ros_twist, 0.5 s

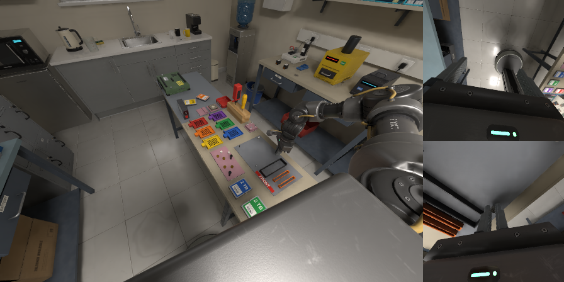R 408 -561 39, 0 0 -100, 86 -50 0, 11. L 477 416 438, 0 0 -100, 0 -100 0, 110. Base. Camera 121 -30 702, 59 -25 -77, -39 -92 0

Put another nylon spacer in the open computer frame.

right_twist: {linear: {x: 0.000, y: 0.000, z: -0.027}, angular: {x: 0.00, y: 0.00, z: 0.00}}
right_gripper: {position: 0.008}
left_twist: {linear: {x: 0.000, y: 0.000, z: 0.000}, angular: {x: 0.00, y: 0.00, z: 0.00}}
left_gripper: {position: 0.110}
cmd_vel: {linear: {x: 0.000, y: 0.000}, angular: {z: 0.000}}
